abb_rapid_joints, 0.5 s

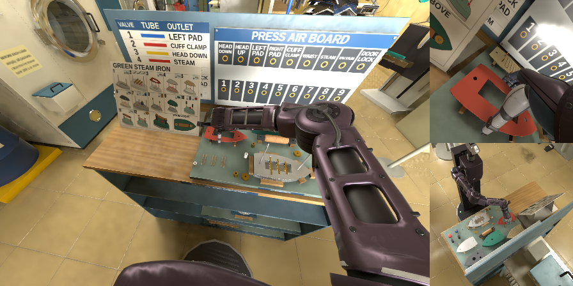R joints 94 0 -116 76 -123 60 -88, 580 102 43, 3 0 -100, 100 3 3, 81, tips 13 -14 102, 18 93 103, 4 90 107, -11 89 102, -28 96 79. Torso joints 730. Base. Head 14 50. Camera 127 18 517, 63 16 -76, 25 -97 0
MoveAbsJ [93.8,-0.1,-115.6,76.1,-122.9,60.3,-88.1], vmax, fine, tool0;
g_MoveTo 80.6;
Set_thumb [13.1,-14.2,101.9];
Set_index [18.4,92.9,102.6];
Set_middle [3.6,90.1,107.2];
Set_ring [-10.7,89.2,102.0];
Set_little [-27.9,96.3,79.5];
Set_torso [730.1];
Set_base [0.0,0.0,0.0];
Set_head [14.3,49.7];

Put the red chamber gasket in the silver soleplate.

MoveAbsJ [94.6,0.1,-115.2,76.6,-122.1,60.8,-88.6], vmax, fine, tool0;
g_MoveTo 78.3;
Set_thumb [12.0,-8.1,103.9];
Set_index [18.2,92.6,103.0];
Set_middle [3.4,87.5,107.7];
Set_ring [-10.8,86.6,102.7];
Set_little [-27.9,96.4,79.4];
Set_base [0.0,0.2,0.0];
